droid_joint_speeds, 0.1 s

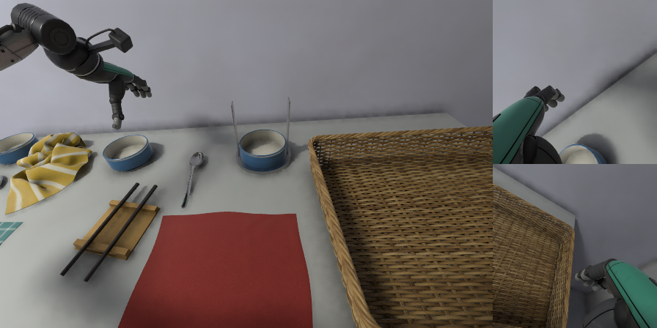R joints 126 100 -67 126 -83 94 -154, 391 -378 242, 0 0 -100, 100 1 0, 96, tips 15 -12 123, 21 106 124, 4 106 125, -13 107 122, -28 104 102. L joints -41 98 70 97 77 -72 33, 566 469 146, 0 0 -100, -95 -30 0, 96, tips 15 36 106, 21 -130 107, 4 -130 108, -13 -131 105, -31 -125 83. Torso joints 144. Base. Head 20 26. Camera 201 31 369, 70 31 -64, 33 -94 -9

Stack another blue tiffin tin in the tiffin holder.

[0.00, 0.00, 0.00, 0.00, 0.00, 0.00, 0.00, 0.00, 0.000, 0.000, 0.000, 0.000, 0.000, 0.000, 0.000, 0.000, 0.000, 0.000, 0.000, 0.000, 0.000, 0.000, 0.000, -0.04, -0.30, -0.14, -0.13, 0.00, 0.27, -0.37, 0.00, 0.000, 0.000, 0.000, 0.000, 0.000, 0.000, 0.000, 0.000, 0.000, 0.000, 0.000, 0.000, 0.000, 0.000, 0.000, 0.000, 0.000, 0.000, 0.00, 0.00, 0.00]
